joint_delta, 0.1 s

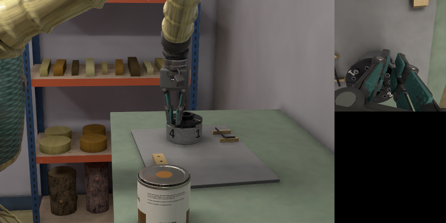R joints 120 20 55 115 108 59 12, 612 32 96, 1 0 -100, -94 35 -1, 13. Torso joints 776. Base. Camera 300 -1291 517, 21 94 -29, 98 -21 2

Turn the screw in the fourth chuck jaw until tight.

R484508517491490522329500 B500500500
